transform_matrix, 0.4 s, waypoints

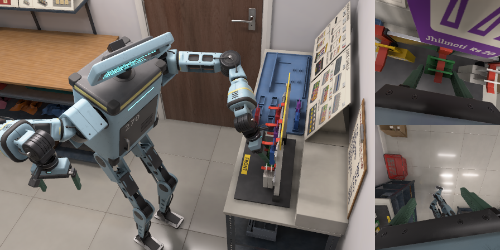R 220 -508 434, 0 -1 -100, -82 -57 1, 110. L 628 228 106, 48 18 -86, 35 -94 0, 67. Base. Camera 1097 -832 1448, -47 54 -70, 81 58 -10
right matrix: 0.573 -0.820 -0.003 0.220 -0.820 -0.573 -0.008 -0.508 0.005 0.007 -1.000 0.434; gripper: 0.110
left matrix: 0.808 0.349 0.476 0.628 0.299 -0.937 0.179 0.228 0.508 -0.002 -0.861 0.106; gripper: 0.067
base: 0.000 0.000 0.000

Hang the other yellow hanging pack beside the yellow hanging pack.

right matrix: 0.573 -0.820 -0.003 0.220 -0.820 -0.573 -0.008 -0.508 0.005 0.007 -1.000 0.435
left matrix: 0.808 0.348 0.476 0.623 0.299 -0.937 0.179 0.226 0.508 -0.003 -0.861 0.110; gripper: 0.070
